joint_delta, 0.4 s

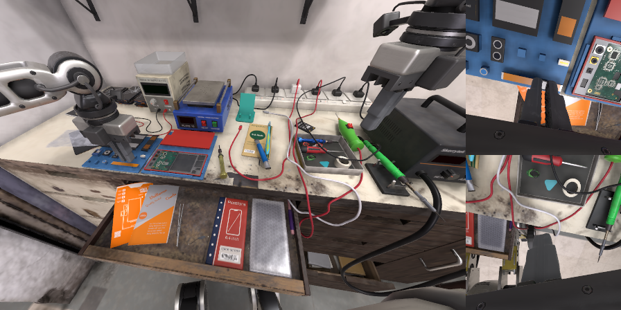R joints 139 70 -110 118 -64 105 39, 330 -300 271, 0 0 -100, 17 -98 0, 0. L joints 97 49 -94 100 -86 93 34, 453 233 130, -1 4 -100, -28 -96 -4, 6. Torso joints 228. Base. Head -8 45. Camera 121 -11 431, 70 -10 -71, -14 -99 0

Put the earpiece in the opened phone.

R497503498505496496501501 L491430488516499486584501 T503 B500500500
